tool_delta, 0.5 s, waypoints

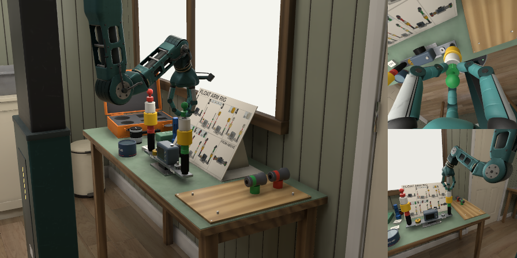R -32 383 1590, 0 100 0, -37 0 -93, 22, tips 0 -19 151, 17 10 151, -17 10 152. Base. Camera 635, 0 27 96, 100 0 0

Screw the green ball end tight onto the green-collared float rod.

R499500502499501461503t500498500i501500500m499501500 B500500500
